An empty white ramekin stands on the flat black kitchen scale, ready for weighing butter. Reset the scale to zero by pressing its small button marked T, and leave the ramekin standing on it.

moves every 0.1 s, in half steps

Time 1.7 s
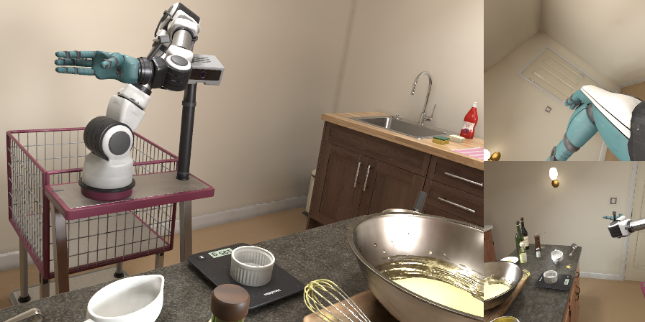C517 R417534507462497407407500538096t515488623i521606624m504606625r487607622e453511634

R500498503
Rt507504501i500503499m500501500
Rt537527501i501509496m500509499r500504499
Rt558557487i503525486m500522495r499513495
Rt550581467i505530479m500539482r497528485
Rt510587453i505527478m500535479r496531480
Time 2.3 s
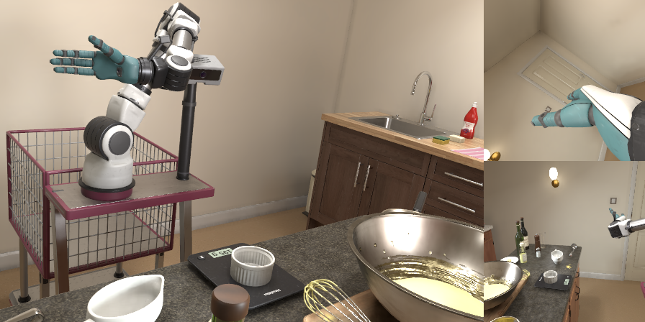C517 R417534507462497407407500538073t575541612i524627613m504631619r486621616e453511634

Rt485561464i503516485r496521484
Ri501505494
Rt489509496i499500500m501500500
Rt495494506i493474520m500478515r500489509
Rt491479512i490441528m500425517r503447521
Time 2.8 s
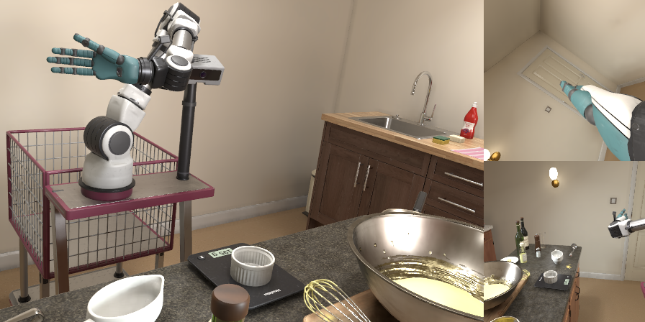C517 R417534507462497407407500538025t559600578i524635607m504646609r482640602e453511634

Rt482465511i493420520m501400482r506409498
Rt470456500i497438506m502423455r507415458
Rt473464494m502468456r505454448
Ri500491498m501494480r502489470
Rt493492496i500496499m500499494
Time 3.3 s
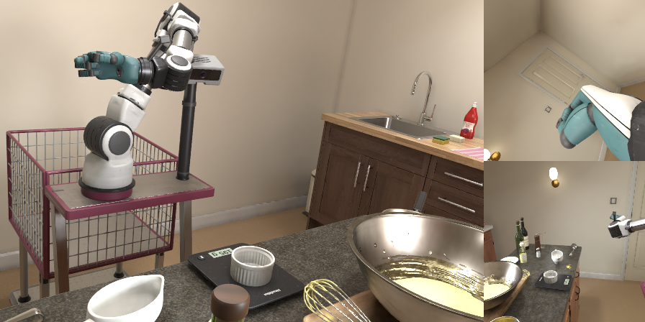C517 R417534507462497407407500538000t528550585i516554626m506544578r490540572e453511634

Rt496497497i500496499r500500496
R501500499503496500500t497498498i501496499m500500499
R508506494507490501500
R517514486513482504500t499499499
R527520479517476508500
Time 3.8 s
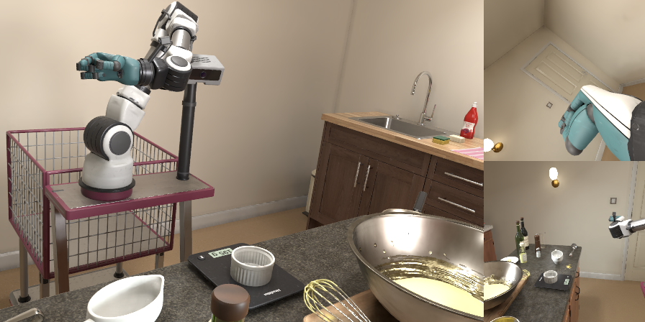C517 R419536505469502405405497531000t521544581i517549625m506544574r490540567e450510634

R532526476520472508500
R534528477521470510500
R534528477520468511500
R537528477519468513500
R538528478519470513500
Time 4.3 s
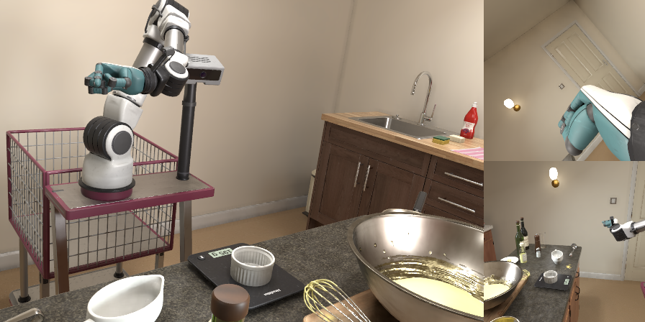C517 R430545497495518402401484502000t521544580i518548625m506544574r490540567e443507634

R538528478519470513500
R539530480517470514500e484490487
R539532480516470515500e486490483
R541532481516470515500e483488478
R544532481517470517500
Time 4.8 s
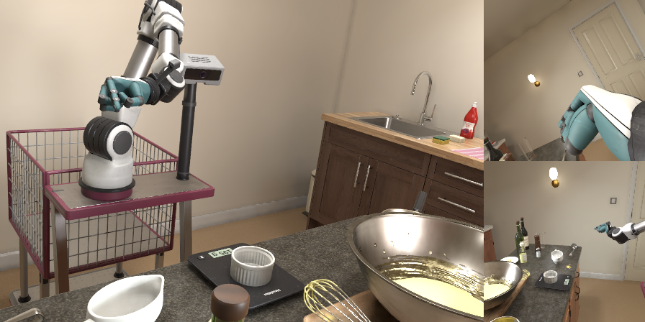C517 R441555491517534408408473472000t521544580i518548625m506544574r490540567e438504630

R545532483514470517500
R545534483513470518500
R545536483512470520500
R547536484512468520500
R551538485510468518500
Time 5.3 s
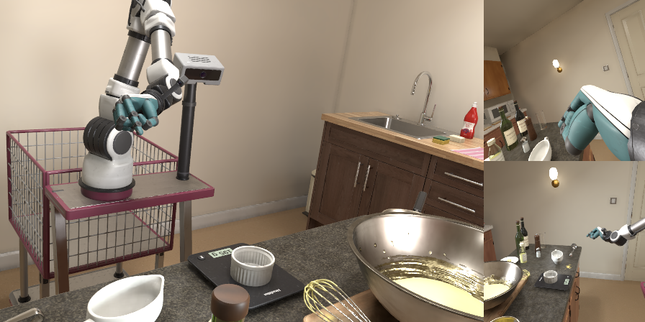C517 R453564487532548419423464448000t521544580i518548625m506544574r490540567e430499618

R552540487509468520500
R551542488507470521500
R551544488506470520500
R554546491506468520500
R556548491506468520500
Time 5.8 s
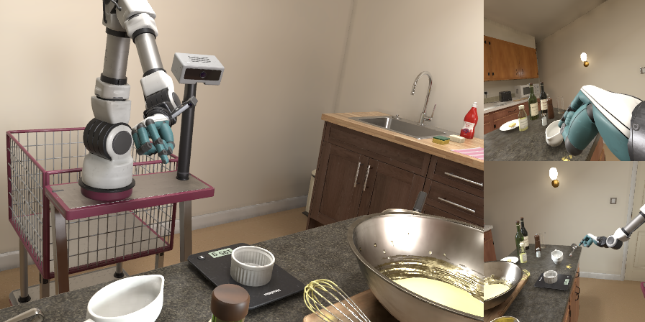C517 R469578483543563435451456425000t521544580i518548625m506544574r490540567e414496593

R558554492503468520500
R557560494502468518500e438538352
R559570497500466517500e458550358
R558576498500468514500e476558364
R551582499500470508500e483566371
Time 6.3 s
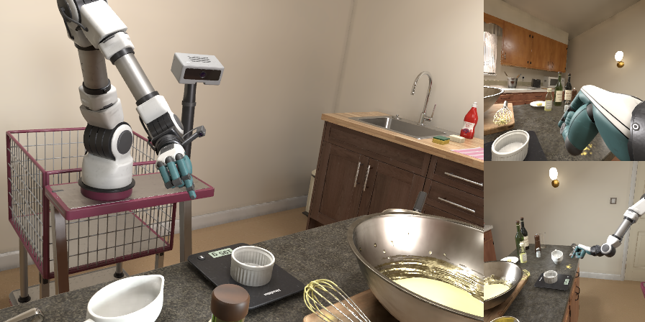C517 R485596482549572450483452414000t521544580i518548625m506544574r490540567e400506555

R537578500500474503500e488568387
R523566503500480500500e488560412
R511550503500486500500e491548435
R506530503500492500500
R501516501
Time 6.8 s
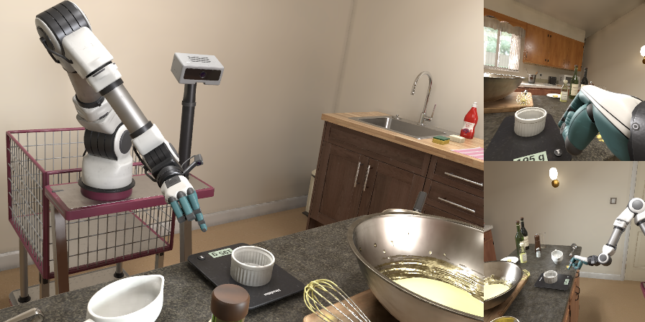C517 R491613482555573459498451413000t521544580i518548625m506544574r490540567e397520534

R500506503
hold
R500498503
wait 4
R500496503
R500494506
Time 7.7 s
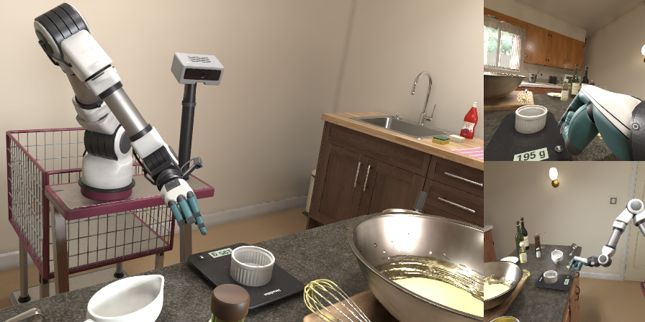C517 R491614482555573459498452412000t521544580i518548625m506544574r490540567e397521533

R500492506
hold
hold
hold
R501510499
R503522494
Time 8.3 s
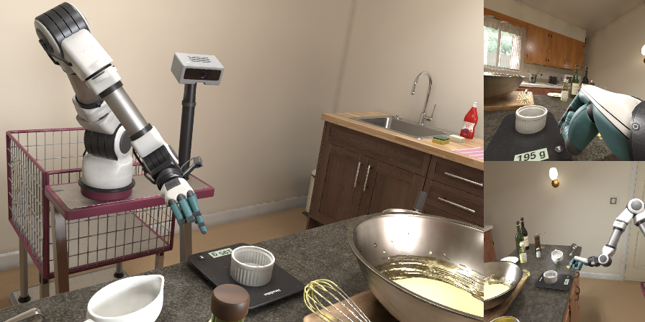C517 R491615482555573459498452412000t521544580i518548625m506544574r490540567e397521532

R501532493
R501536496
R501534499e500540460
R500528500e497536466
R499524501e501528476
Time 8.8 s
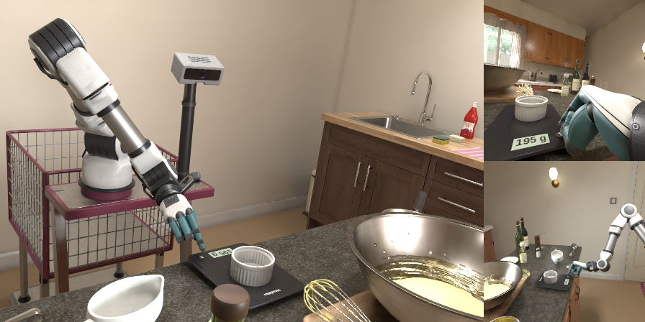C517 R491624480555573459498452412000t521544580i518548625m506544574r490540567e398530523

R500520503e504520482
R501516504
R501512504
hold
R499504501500498500500i500498499
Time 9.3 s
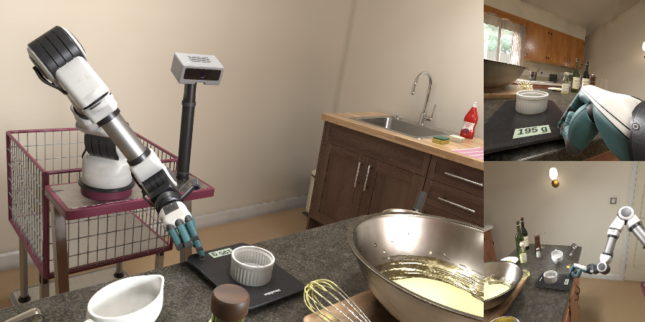C517 R491628480555572459498451413000t521544580i518550625m506544574r490540567e399533520

hold
hold
R500480503i500494498
R499454504i500495498
R494426511i500498499
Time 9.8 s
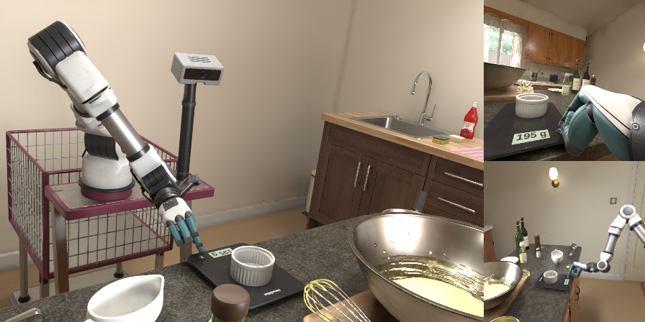C517 R491623480556572459499451413000t521544580i518546624m506544574r490540567e398529524

R489412520i500502501e482424584
R483410528i500500501e481424596
R479422533i500500501e487430599
R478434534i500501500e494440595
R479450533e497452583
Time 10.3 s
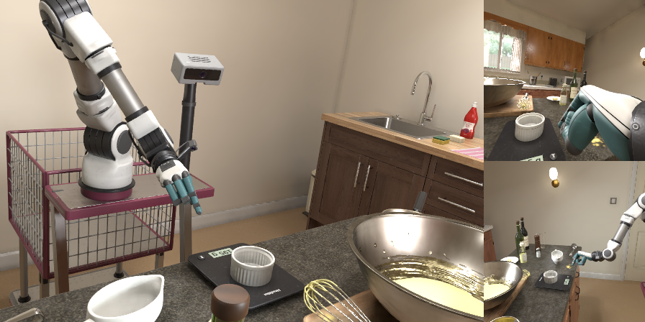C517 R486603487556572459499451413000t521544580i518547624m506544574r490540567e394510549

R486464526e501468562
R492480517i499502501
R494490509i499502501
hold
hold
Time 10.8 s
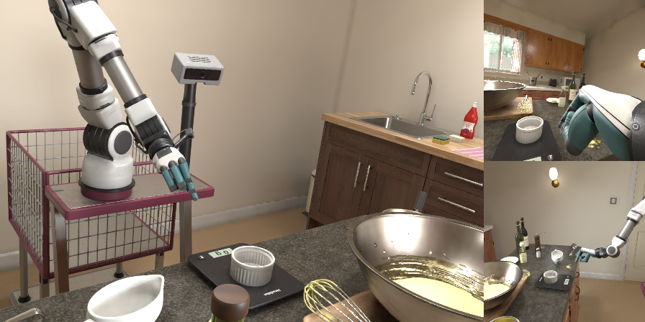C517 R484598490556572459499452413000t521544580i517547624m506544574r490540567e394505559

hold
hold
hold
hold
hold
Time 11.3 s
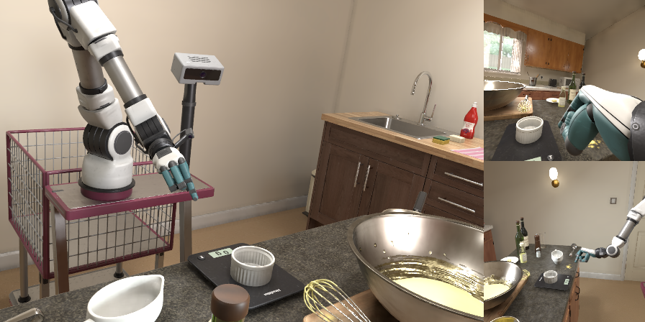C517 R484598490556572459499452413000t521544580i517547624m506544574r490540567e394505559

hold
